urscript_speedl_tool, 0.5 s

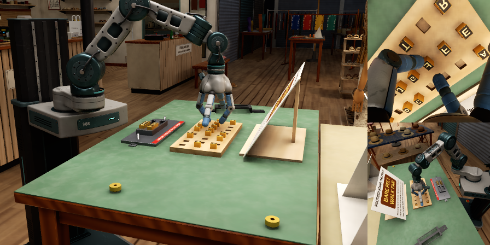R 110 346 1300, 1 100 0, 95 0 -33, 27, tips 0 -23 157, 124 0 138, 0 23 158, -124 0 138. Base. Camera 400, 0 27 96, 100 0 0

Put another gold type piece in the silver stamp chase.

speedl(in_tool([0.000, -0.004, 0.040, 0.00, 0.00, 0.00]), a=5)
rq_move(225)
set_thumb([0.000, 0.009, 0.000])
set_index([0.002, 0.000, -0.002])
set_middle([0.000, -0.010, -0.001])
set_ring([-0.001, 0.000, 0.000])
set_base([0.000, 0.000, 0.000])
